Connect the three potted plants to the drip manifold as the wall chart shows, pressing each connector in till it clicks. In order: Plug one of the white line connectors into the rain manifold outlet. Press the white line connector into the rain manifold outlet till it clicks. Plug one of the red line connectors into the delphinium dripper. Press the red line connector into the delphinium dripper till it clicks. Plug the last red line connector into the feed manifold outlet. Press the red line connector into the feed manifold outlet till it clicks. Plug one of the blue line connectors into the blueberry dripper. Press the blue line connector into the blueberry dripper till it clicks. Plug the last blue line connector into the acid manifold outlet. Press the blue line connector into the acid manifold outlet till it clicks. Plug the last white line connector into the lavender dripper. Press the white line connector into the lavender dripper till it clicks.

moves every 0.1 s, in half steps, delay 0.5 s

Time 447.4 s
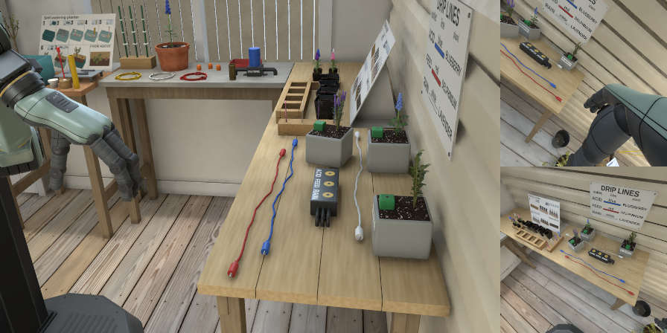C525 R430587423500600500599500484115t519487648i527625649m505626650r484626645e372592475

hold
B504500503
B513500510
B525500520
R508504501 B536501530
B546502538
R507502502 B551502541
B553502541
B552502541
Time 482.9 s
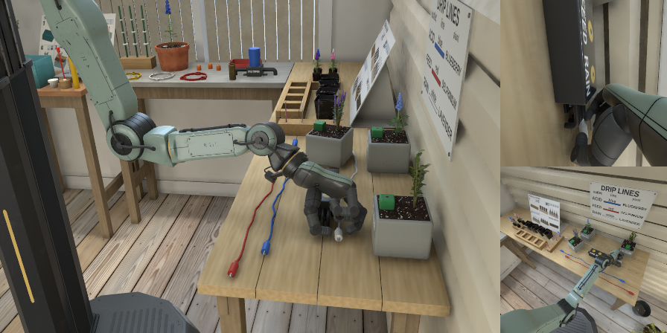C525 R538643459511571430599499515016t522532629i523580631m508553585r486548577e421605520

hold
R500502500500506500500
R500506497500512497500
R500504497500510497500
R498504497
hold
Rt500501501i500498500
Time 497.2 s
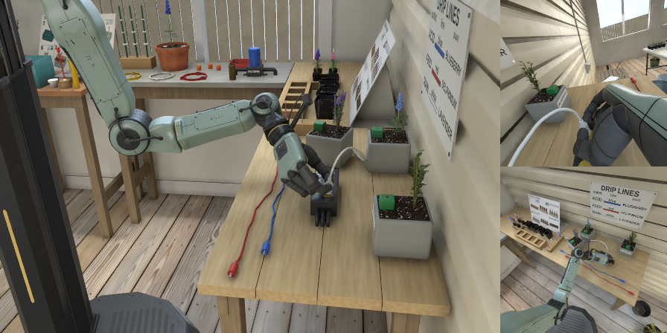C525 R537630488572564473465501406002t523540628i526569631m508553576r486550569e419607531

R501514504501526502500
R501514504501524502500
R501514504501520502500
R501514504501512502500
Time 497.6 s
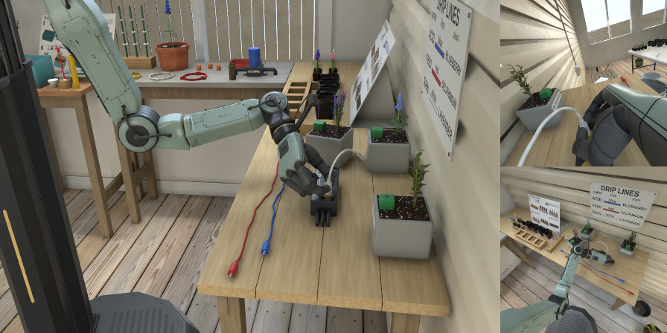C525 R537631487567564463452500412002t524540628i524570631m508554575r486551567e425605532

R500514503501506502500
hold
hold
R501508502t500521489i504480487
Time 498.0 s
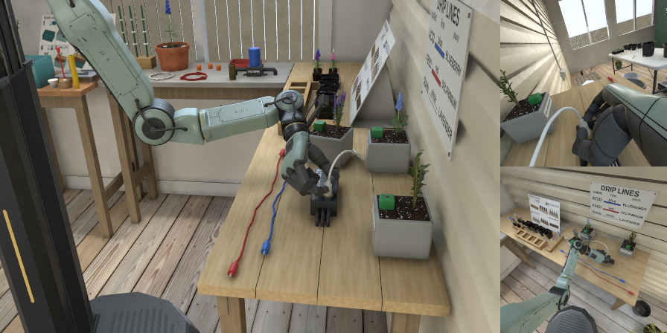C525 R536632487559564451436501423002t525541628i524570631m508554575r486551568e435601534

R501504502t500517491i504483490
R501500502t499515493i503485492
R501496502t499513494i503487493
Rt499511495i502488494
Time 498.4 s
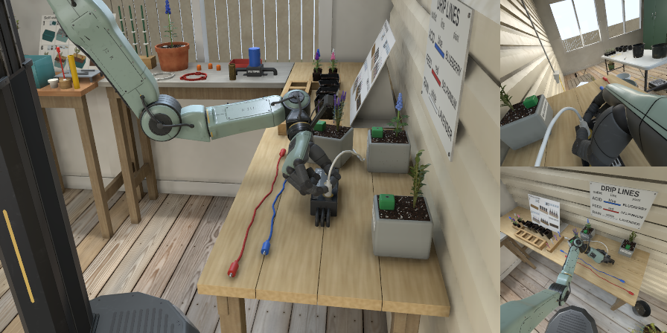C525 R536632487556564447431501427002t524541628i524570631m508554575r486551568e438599534

Ri500489494
Rt501510495i501490494
Rt501509496
Ri502490494
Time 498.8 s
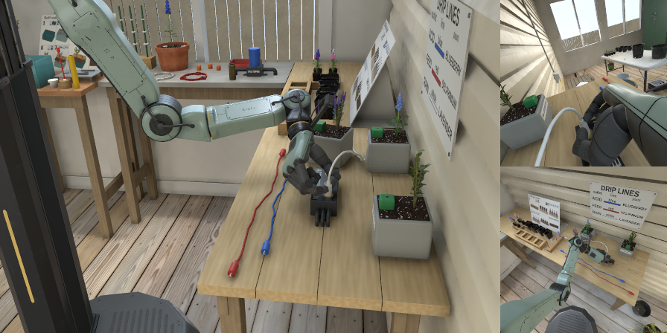C525 R536632487556564448431500427002t524540628i526569631m508554575r486551568e438599534

Rt500505498i500495497
Rt500501500i500499500
Rt500499500i500501500
R498500501
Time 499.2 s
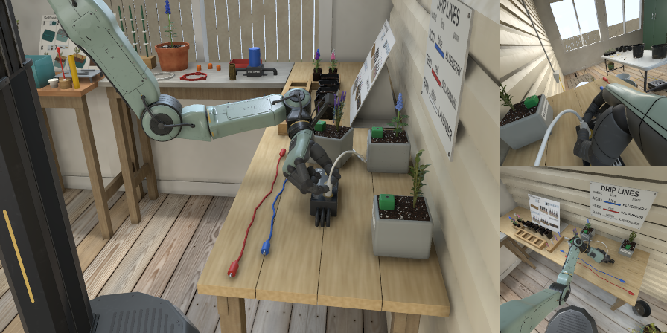C525 R537631487556564448431501427003t522540628i525569631m508554575r486551568e438599534

Rt500499500i500501500
hold
Rt500495500i499504499
Rt500491501i498509499m500499506r500498505
Ri499508499m500498509r500497508
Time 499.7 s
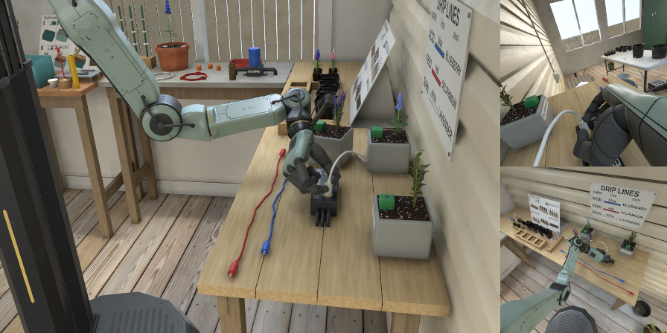C525 R536631487556564448431501427005t522539629i524571632m508554575r486551568e438599534

Rt500497500m500499510r500497508
Rt501502499m500500507r500499507
Rm500500505
hold
Rr500500501
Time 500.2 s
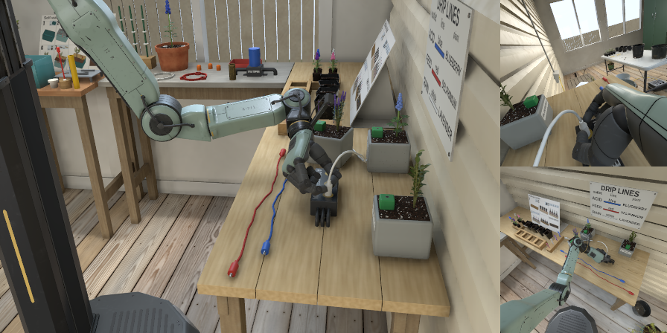C525 R536631487556564448431501427011t522534629i524575631m508554577r486551569e438599534

Rr500500501
Rm500500501
hold
R497498502500498503500
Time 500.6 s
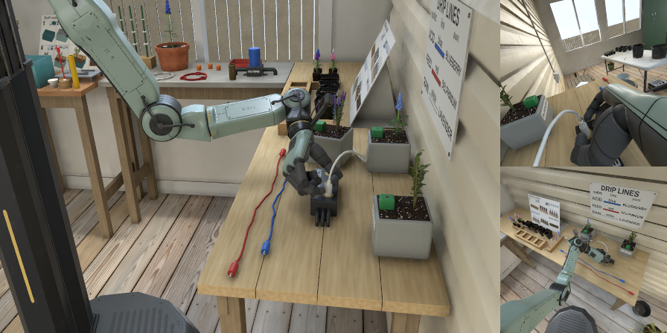C525 R536631487556564448431501427015t522532629i523580630m508553588r486548578e438599534

R492496506499494506500
R485490516499486508500
R479484533499474513500
R477478549500466517500
R482472567501462519500
R487472581501460519500
R489478587503460518500
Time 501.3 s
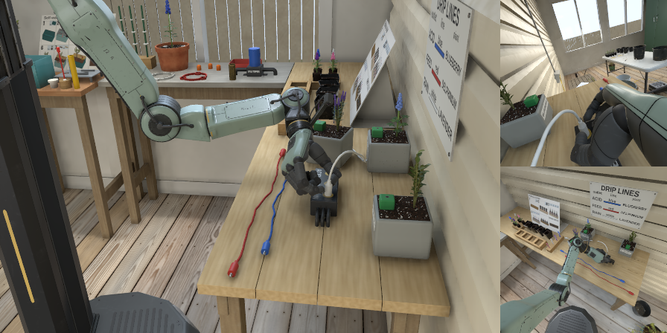C525 R536631488555566449433499426014t523533629i523580630m508552590r486548580e437600534

R486484589505460516500
R479488590505458516500
R475492588505456514500
R472496587507456512500
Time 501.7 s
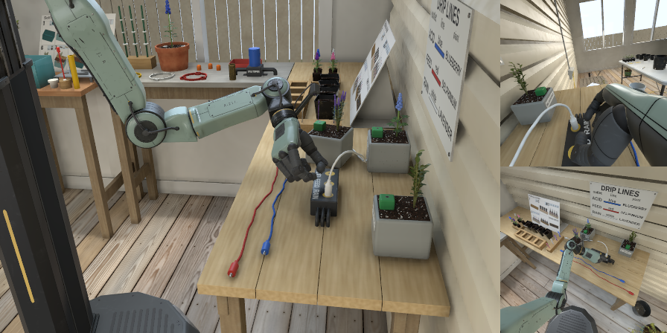C525 R531626499558573463453492412014t523533629i523580630m508552590r486548580e426604536

R471498588508458511500
R471498588507456510500
R472500587509456509500
R471500588509456509500
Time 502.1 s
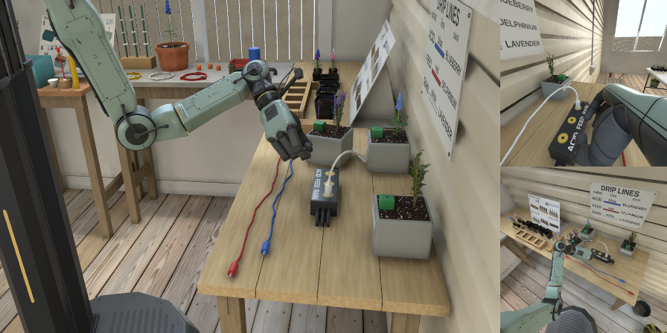C525 R528623520556581483484490402014t523533629i523580630m508552590r486548580e418607538

R471500588508454507500
R471500588508454504500
R471502588508454504500
R473506589507452502500
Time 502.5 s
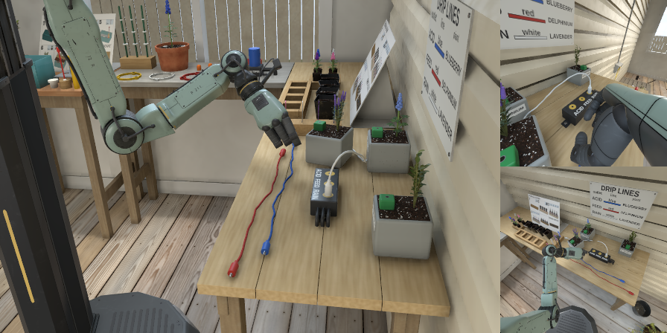C525 R521622540551586504517495402014t523533629i523580630m508552590r486548580e409608537

R484518569507452502500
R502540526506452501500
R516548488506452498500
R521546467506454498500
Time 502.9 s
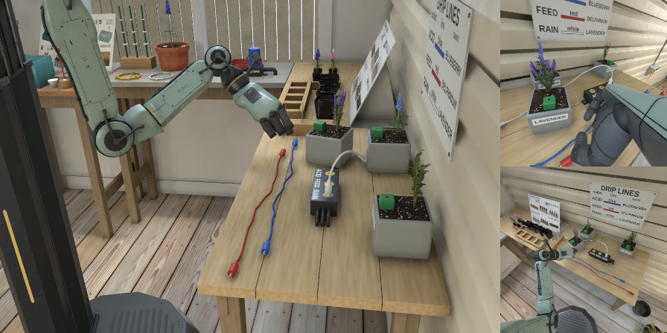C525 R514622561542588524549501413014t523533629i523580630m508552590r486548580e403609536

R522540462505458496500
R516538468502462496500
R512534479501468494500
R507524490501478494500
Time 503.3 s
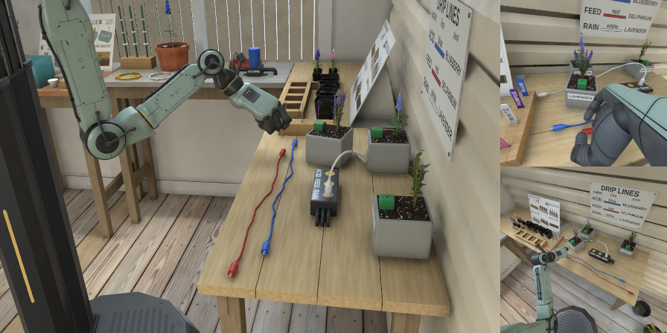C525 R510626575528587540577504436014t523533629i523580630m508552590r486548580e398610533

R504514495500488497500
hold
hold
R500510500
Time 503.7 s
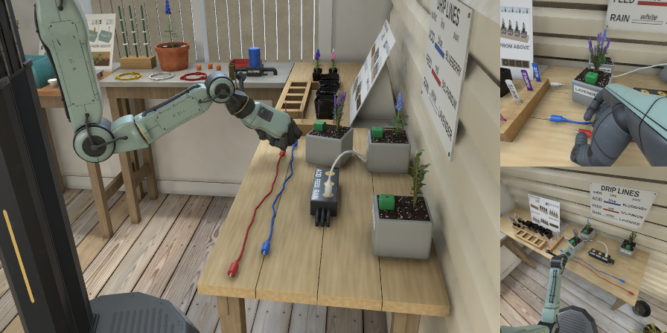C525 R513635569514586549594504465014t523533629i523580630m508552590r486548580e394610531

R498522501
R497526500500500500500
R499524498
R500518500
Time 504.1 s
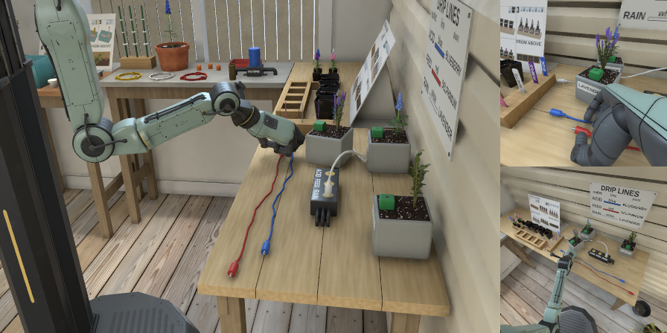C525 R514639568510586550597502477014t523533629i523580630m508552590r486548580e395610531

R500512500
hold
hold
hold
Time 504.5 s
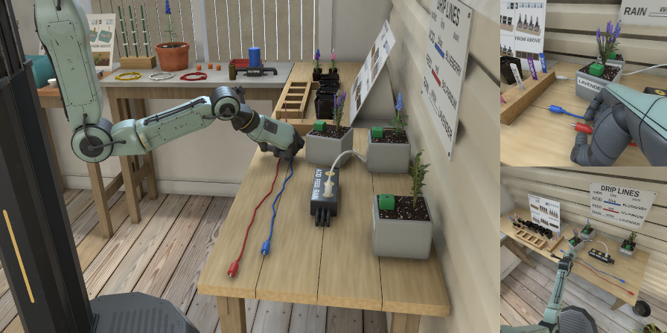C525 R514642568510586550597502476014t523533629i523580630m508552590r486548580e394610530

Rt500501500i500499500
Rt499505500i500495500
hold
Ri501495500
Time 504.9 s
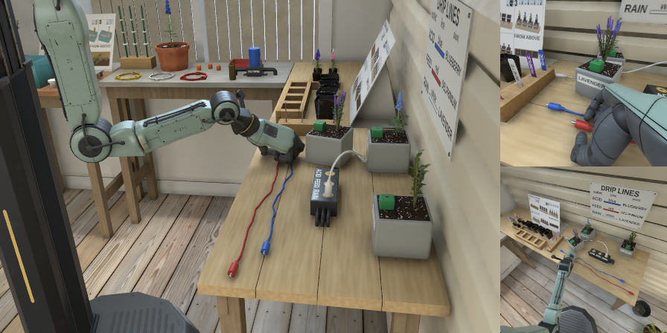C525 R514644568511586550597501476014t523533629i523580630m508552590r486548580e393610530

Rt500502500i500495500
Ri500495500
Rt500501500i500495500
Rt500502500i500495500
Rt500503500i500495500
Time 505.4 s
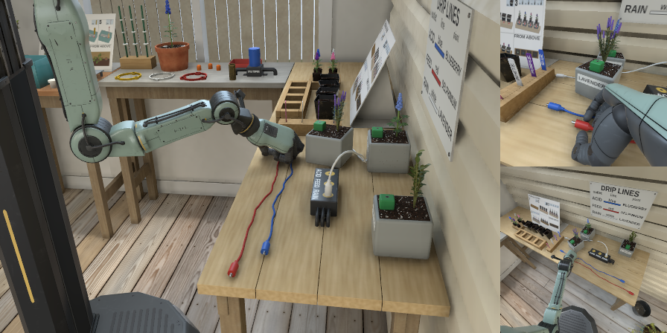C525 R514644568511586550597501476009t522536629i523577630m508552590r486548580e393610530

Rt500499500i500499500
Rt501504498i501495497m500500498r500501499
Rt501509496i502490495m500499496r500500497
Rt501512495i502488494r500500496
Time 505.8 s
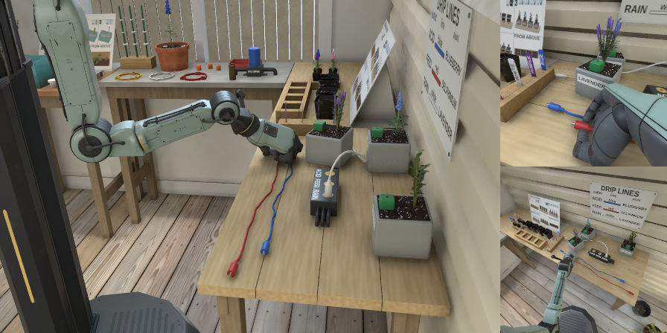C525 R514644568511586550597501476005t522539629i524572631m508552590r486548579e393610530

R498498501m500500496r500500496
R498486501m500500496r500500497
R500472500t502511495m500500496r500500497
R500466500m500500496r500501497
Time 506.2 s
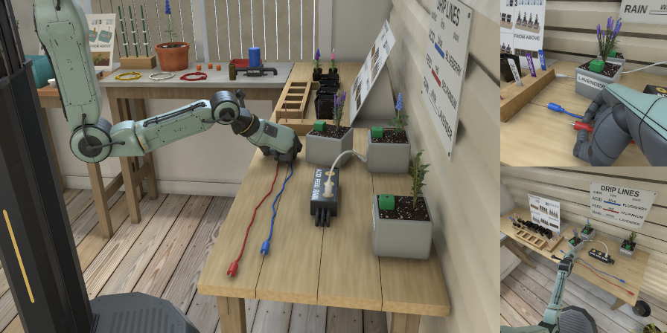C525 R514644568511586550597501476003t522539629i524571631m508552589r486548579e393610530

R500478500m500500496r500501497
Rm500500496r500501497
hold
Rm500501498r500501497
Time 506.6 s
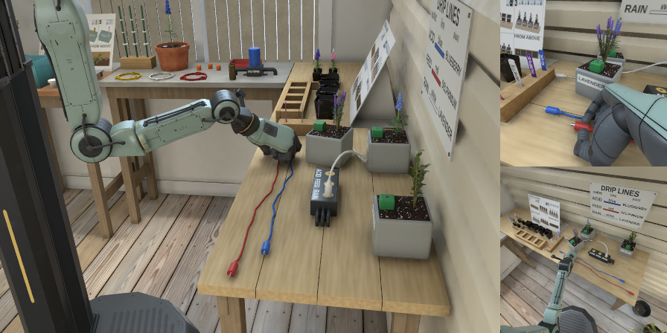C525 R514643568511586550597502476001t522541628i524569630m508552584r486549575e394610530

R500498500
R498490501499498498500t502512494i503488494m500502498r500501498
R500480503495496496500r500501499
R496462508488492494500i502488494
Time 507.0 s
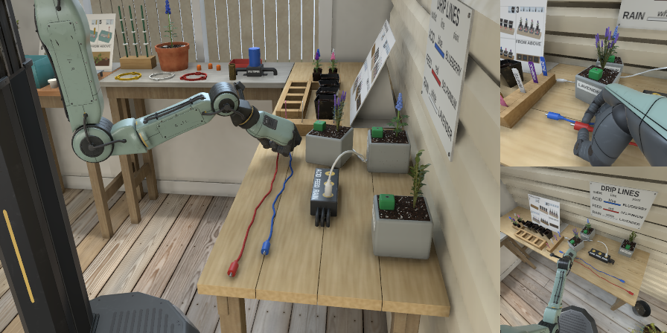C525 R514639568511586550597502476001t522541628i524569630m508552579r486549571e394610530

R492442516481488491500
R487422522477484489500
R483406527473484487500
R481394531473486487500
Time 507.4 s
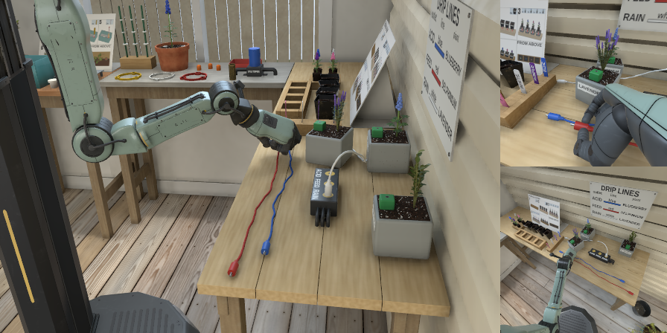C525 R514637568511586550597501477001t522541628i526569630m508554576r486551568e394610530

R479388535472486488500
R478386538472488488500
R480386537472490488500
R485386531471492491500
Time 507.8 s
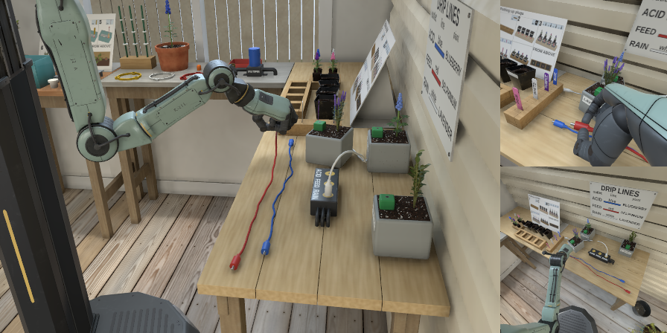C525 R512623571514592537599491487002t522541628i524569631m508554576r486551567e397610531

R495386521471494491500
R524402492470496492500
R553428461470496492500
R574464439471498494500
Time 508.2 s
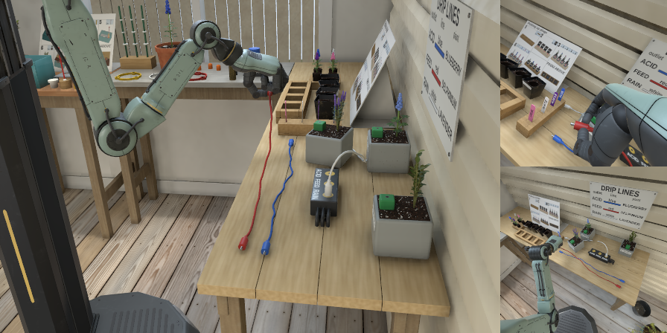C525 R508599578521596519598479499002t522541628i524569631m508554576r486551567e406609536

R582494425471502494500
R585510423470502492500
R588518428470502492500
R593522434469504495500
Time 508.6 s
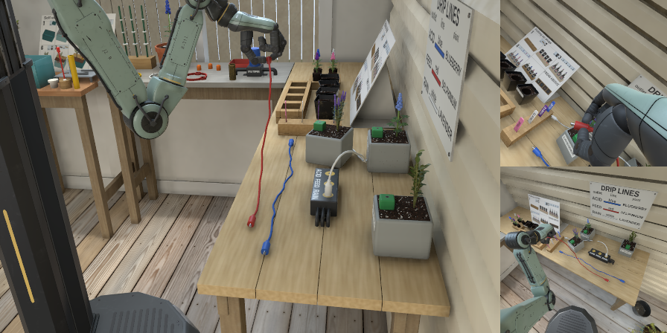C525 R510576578528596498596472508002t522541628i524569631m508554576r486551567e424603549

R598526441469506495500
R603528452470508497500
R606532462469508498500
R602534473470506500500
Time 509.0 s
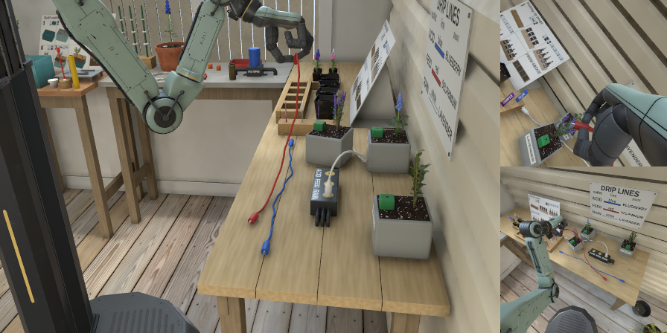C525 R528575561531592477595471514002t522541628i524569631m508554576r486551567e434599548

R594538483473506500500
R582542490473508500500
R568548495472508503500
R554554500474508504500
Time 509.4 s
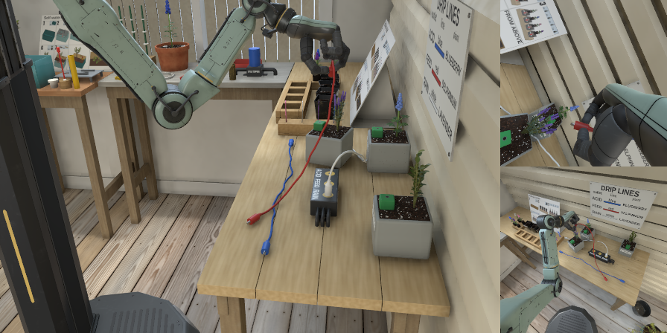C525 R550580548530584455595474515002t522541628i524569631m508554576r486551567e442596546

R538560504472508506500
R523562508472508506500
R514556509476506508500
R508546507479506508500
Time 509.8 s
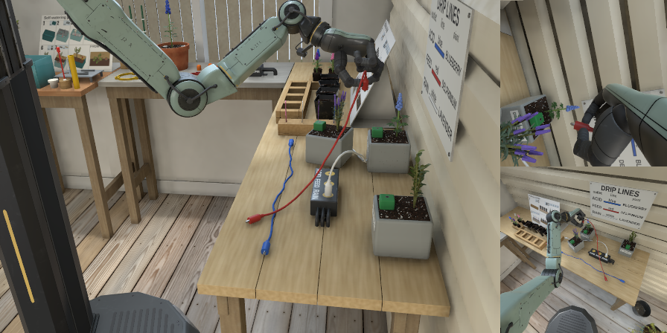C525 R569588543524573436597480514002t522541628i524569631m508554576r486551567e452589548

R504534505485504506500
R502520503492502503500
hold
R498502501500500500500
